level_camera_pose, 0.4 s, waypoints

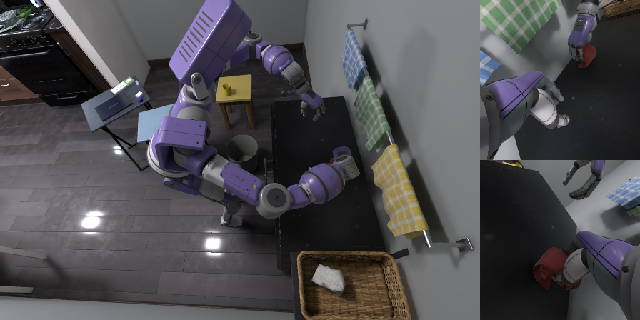R 306 902 497, 31 95 7, 4 -8 100, 8, tips 15 30 125, 21 53 126, 4 53 126, -13 48 121. L 204 828 719, 0 100 0, -86 0 51, 32, tips 15 -23 124, 21 -70 125, 4 -70 125, -13 -71 122. Base. Camera 1750, -13 84 52, 99 15 0
R577726374531595507504492600008t500500500i500500500m500500500r500500500 L551707430500600500414500551032t500500500i500500500m500500500r500500500 B500500500

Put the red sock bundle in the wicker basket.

R575723374531595506505492600000t500504499i500498500m500498499
